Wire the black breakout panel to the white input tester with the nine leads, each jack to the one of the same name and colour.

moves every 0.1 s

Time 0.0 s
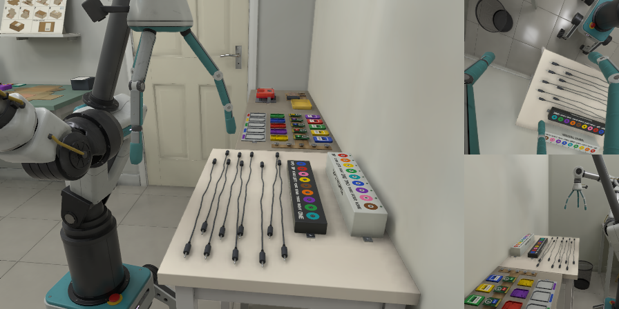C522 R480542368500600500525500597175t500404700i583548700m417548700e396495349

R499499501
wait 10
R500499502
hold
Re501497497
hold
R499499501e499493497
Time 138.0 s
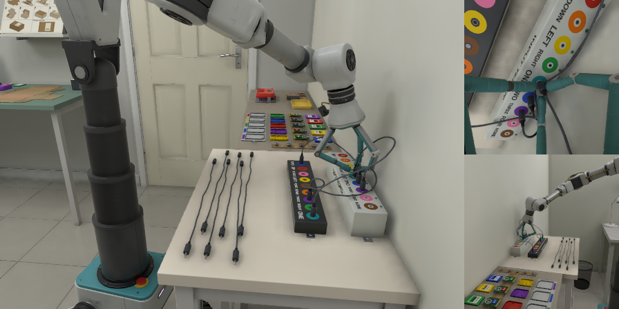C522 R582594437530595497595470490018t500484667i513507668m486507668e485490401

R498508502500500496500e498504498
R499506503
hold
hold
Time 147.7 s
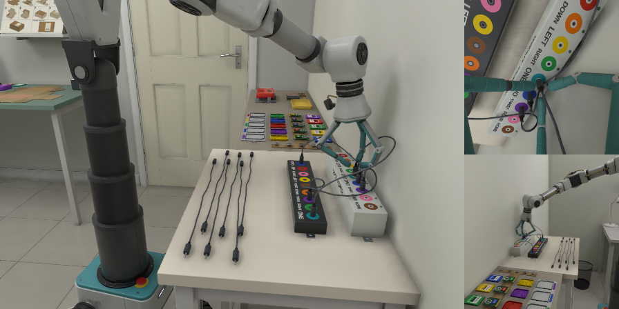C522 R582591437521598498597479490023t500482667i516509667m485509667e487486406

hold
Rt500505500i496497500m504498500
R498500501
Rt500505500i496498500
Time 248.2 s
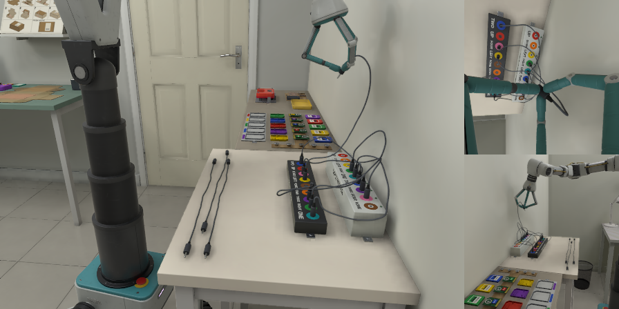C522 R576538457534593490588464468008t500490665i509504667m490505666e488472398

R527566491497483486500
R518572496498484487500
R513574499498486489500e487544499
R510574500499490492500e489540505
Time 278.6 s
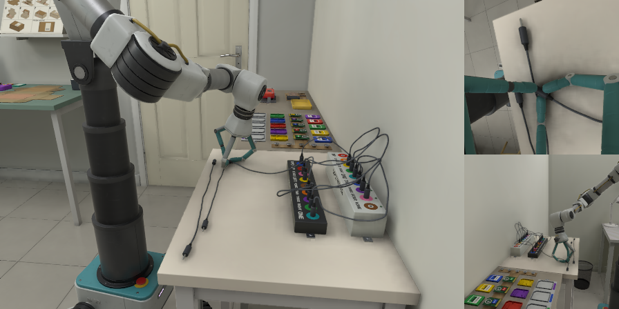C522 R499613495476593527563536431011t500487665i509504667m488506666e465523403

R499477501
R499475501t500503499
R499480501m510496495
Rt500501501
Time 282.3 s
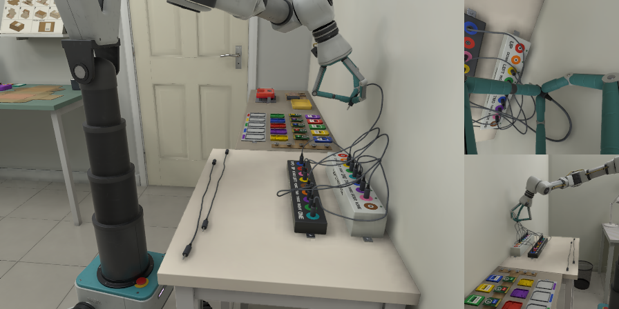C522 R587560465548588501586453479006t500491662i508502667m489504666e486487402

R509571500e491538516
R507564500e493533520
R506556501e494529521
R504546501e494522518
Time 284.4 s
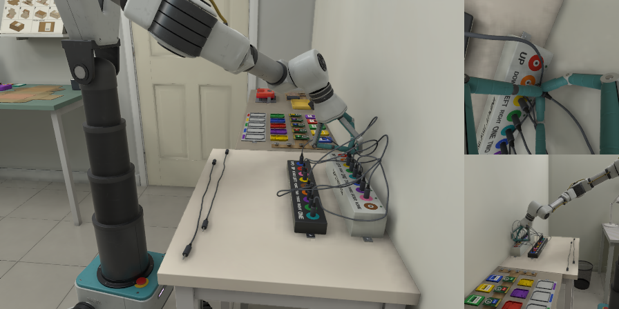C522 R589593465552585504584450480004t500494662i508501669m489504668e481504410

R497504501
R497503502
R495502502
R493500502500500501500
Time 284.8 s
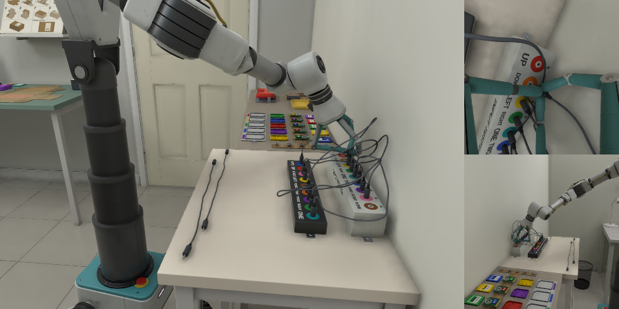C522 R589593465552585504584450480004t500494662i508501669m489505668e481505410

R491500501499498508500
R492499500497496515500
R494498500495494521500t500503500i485495491m514494492
R496498501494493523500
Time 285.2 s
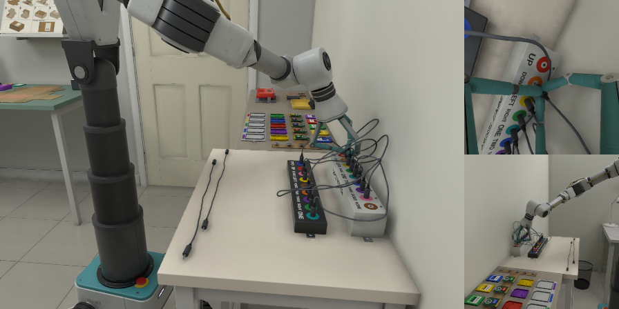C522 R587594464542591503590459484005t500494663i509502669m489504668e483501413

R497499502494495519500
R496501502493497512500m515494492
R495504502i484494490
R495507501t500504498
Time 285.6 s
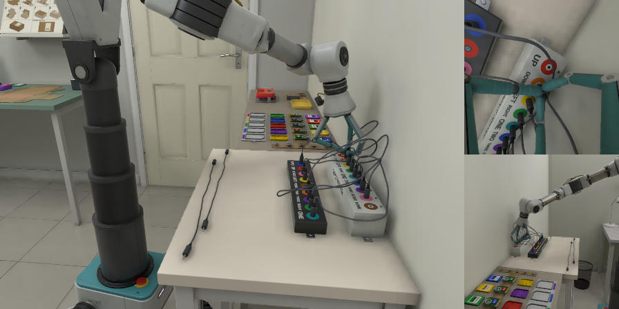C522 R585595465527596499596473490005t500494664i509502669m489505668e488497424

R496508499
R497510499
hold
hold
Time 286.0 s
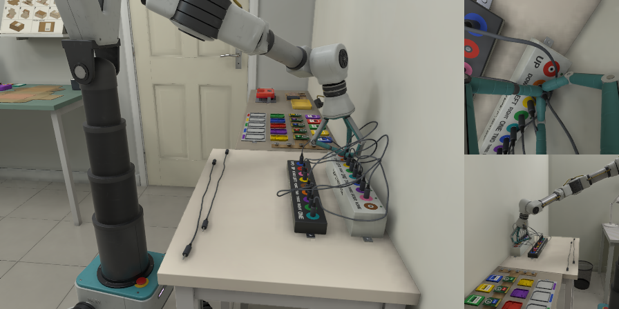C522 R585597464526596498596474491005t500495663i509502669m489505668e488498426

hold
hold
R497502500t500503499i484494491
R497501500t500496501i491498494m507497495
R497500500t500485503i505506497m495504498
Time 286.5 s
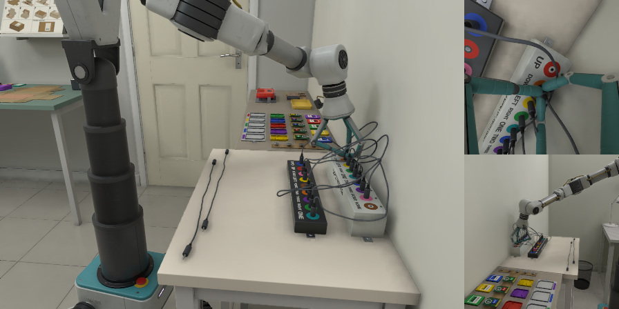C522 R585597464526596498596474491006t500494663i510502669m489505668e488498426

R497499500t500477504i515512498m486509500
R498497500t500481503i517513500m484510501
R499495501i512508501m489506501
R500495501i504502500
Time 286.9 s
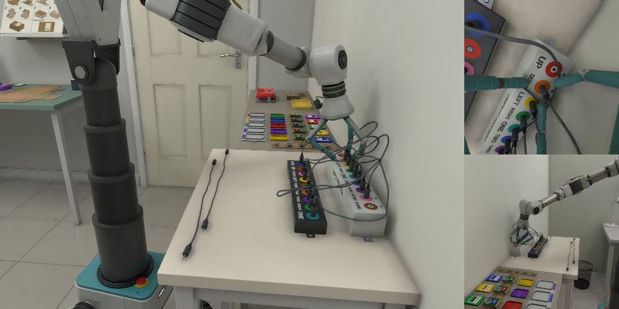C522 R584597464526597498596474491046t500470667i525515667m474515667e487498425

R500493502m500500501
R499487501m501500500e503491496
R499478501
R497466502
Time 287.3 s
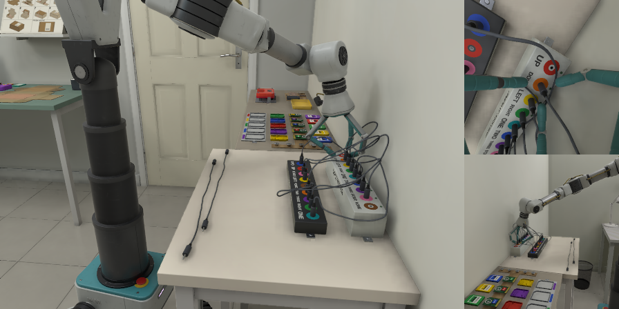C522 R584594464526596498596474490047t500470667i526515667m474515667e488496423

R494455504
R484448510500504502500
R474445516500508503500e504475478
R462455523501514506500e504480486
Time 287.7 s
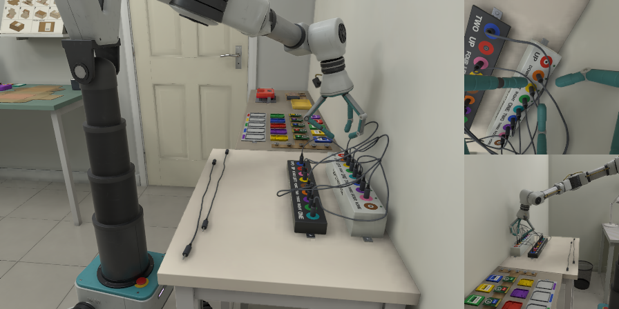C522 R581580466525597497596475488047t500470667i526515667m474515667e489489416

R454467528501519508500
R449482531502522509500
R448493532503524510500
R447502533503524510500
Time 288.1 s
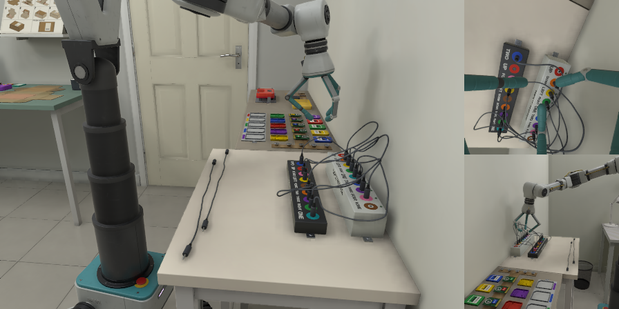C522 R566572475516599495593483467047t500470667i526515667m474515667e490487414

R447506533504524510500e497514507
R447509533505524510500e496515505
R447510533505525509500e494517503
R447510533506525509500e493520502
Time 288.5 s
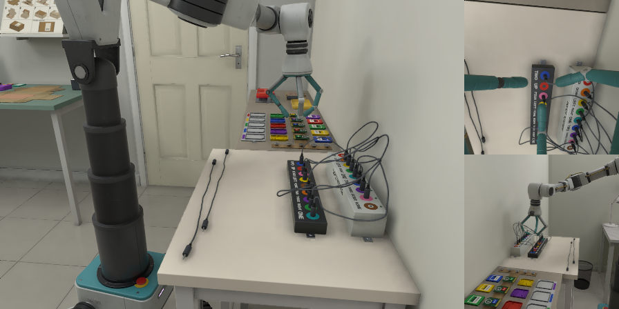C522 R549575485505600497582494443047t500470667i526515667m474515667e488492416

R447511533507525508500e491523500
R447510533507525508500
R447510533508525507500
R448510532508525507500
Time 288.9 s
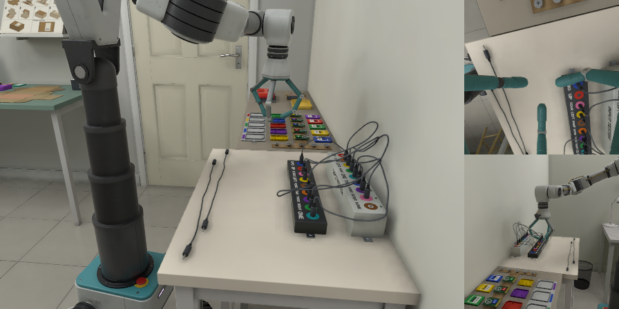C522 R532578495497600504564505424047t500470667i526515667m474515667e485499415

R448511532508525506500
R448513532509525506500e481531494
R449515532509524505500
R451520530510524504500
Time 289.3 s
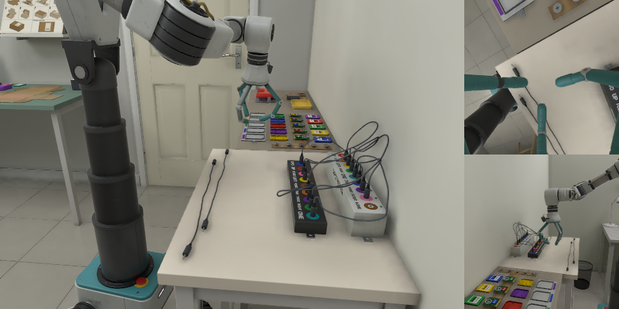C522 R517582506494599515541516410047t500470667i526515667m474515667e479509413

R453526528510524504500
R458534526510525503500
R464541523510525502500e455549497
R473547518510524501500e444555502
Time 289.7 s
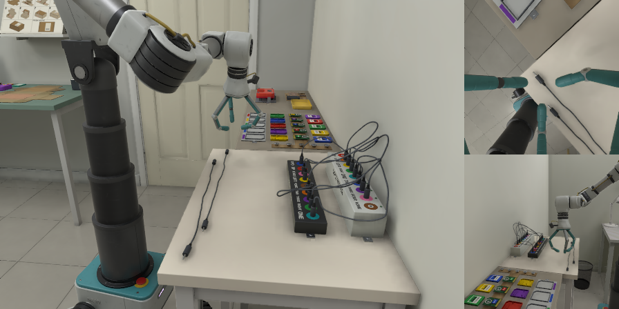C522 R503591514496596526516527405047t500470667i526515667m474515667e469522412

R481549512509522501500e437557506
R489546507507516500500e440549511
R494539503505511500500e451538513
R498527501502506499500e468523510
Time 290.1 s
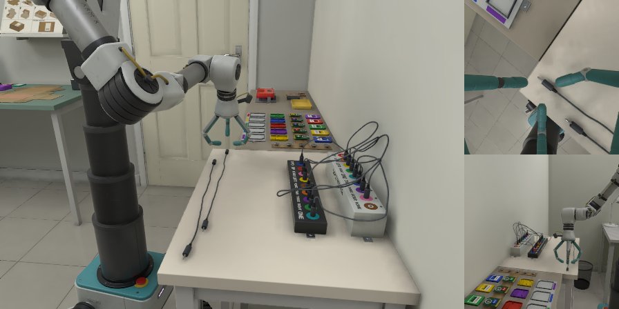C522 R499605518500594535497535406047t500470667i526515667m474515667e451538415

hold
hold
hold
R499500501
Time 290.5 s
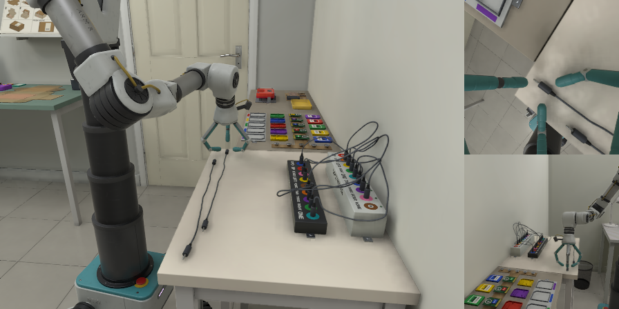C522 R499609518502593536495536407047t500470667i526515667m474515667e447541416

hold
hold
hold
R499504501500501500500t500505500i496498500m504497500e495504502
R499509501500502500500e489507505
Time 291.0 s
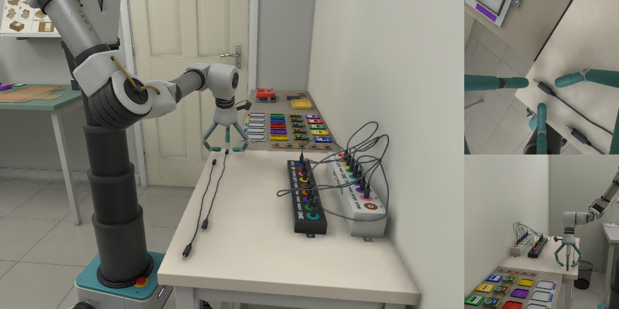C522 R499610518502593536495536407042t500473667i524514667m477514667e447541416

R499512501t500505500i496498500m504497500e486510507
R499512501500502500500t500505500i496498500m504498500e485510509
R499509502t500505500i496498500m504498500e486509509
R499506502t500505500i496498500m504498500e487508509
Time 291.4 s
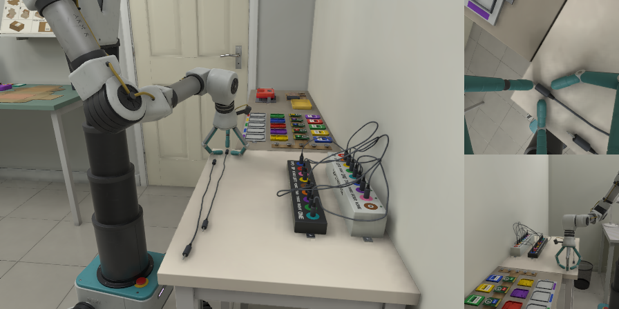C522 R499613518503593536493536407030t500480667i519511667m482511667e442544419

Rt500505500i496498500m504498500e489507509
R499502502t500505500i496498500m504498500
R499502503t500505500i496498501m504498501e493504507
Rt500505500i497498501m504498501
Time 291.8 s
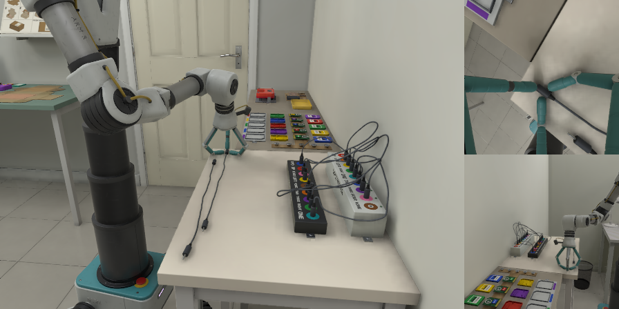C522 R499614518503593536493536407018t500486667i514508667m486508667e440546422

Rt500499500i497498501m504498501
Rt500498500i496498501m504498501
Rm504498500
R499500501i496498500m504498500
